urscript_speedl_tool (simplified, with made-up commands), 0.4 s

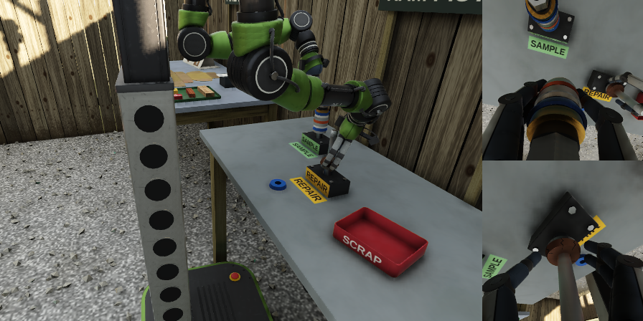R 283 426 853, -34 94 7, -37 -7 -93, 65, tips 0 -42 146, 12 40 147, -12 40 147. L 225 292 1036, 0 100 0, 51 0 -86, 42, tips 0 26 151, 12 -32 152, -12 -34 152. Base. Camera 520, 1 45 89, 100 -2 0

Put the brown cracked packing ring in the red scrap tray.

right: speedl(in_tool([-0.003, 0.001, 0.003, 0.00, 0.00, 0.00]), a=5)
right: rq_move(142)
right: set_thumb([0.000, 0.021, 0.000])
right: set_index([0.000, -0.021, 0.000])
right: set_middle([0.000, -0.023, 0.000])
left: speedl(in_tool([0.000, 0.000, 0.000, 0.00, 0.00, 0.00]), a=5)
left: rq_move(200)
left: set_thumb([0.000, 0.000, 0.000])
left: set_index([0.000, 0.000, 0.000])
left: set_middle([0.000, 0.000, 0.000])
set_base([0.000, 0.000, 0.000])
